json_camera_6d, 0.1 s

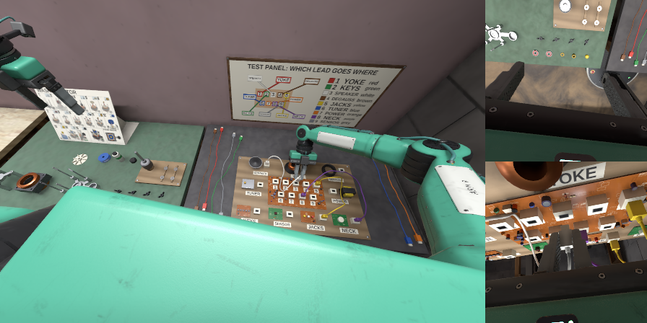R 264 71 763, -6 94 35, 99 9 -6, 17. L -504 -150 443, 0 53 85, 98 17 -11, 110. Base. Camera 762, 0 -53 -85
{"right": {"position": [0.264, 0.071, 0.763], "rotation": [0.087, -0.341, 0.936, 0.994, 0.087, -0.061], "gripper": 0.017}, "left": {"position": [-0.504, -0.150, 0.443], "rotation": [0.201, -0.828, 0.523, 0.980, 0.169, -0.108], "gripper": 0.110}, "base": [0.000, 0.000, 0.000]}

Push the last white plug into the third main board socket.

{"right": {"position": [0.264, 0.072, 0.765], "rotation": [0.089, -0.341, 0.936, 0.994, 0.087, -0.063], "gripper": 0.000}, "left": {"position": [-0.504, -0.150, 0.443], "rotation": [0.201, -0.828, 0.523, 0.980, 0.170, -0.107], "gripper": 0.110}, "base": [0.000, 0.000, 0.000]}
